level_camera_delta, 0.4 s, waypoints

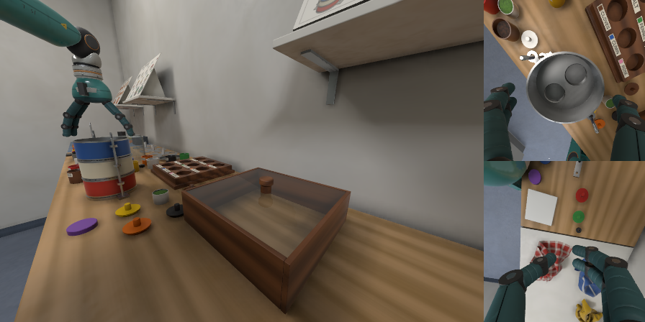R 336 -53 -179, 0 100 -1, 53 1 85, 24, tips 0 -21 145, 12 20 146, -12 20 147. L -427 37 495, -1 100 2, 98 1 17, 126, tips 0 82 142, 12 -80 143, -12 -80 143. Base. Head 46 14. Camera 230, 0 25 97, 100 0 0

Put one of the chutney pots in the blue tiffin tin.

R500501500500500499499t500500501i500501501m500500500 L500466500497500498500t500500500i500500500m500500500 B499500500 E495500
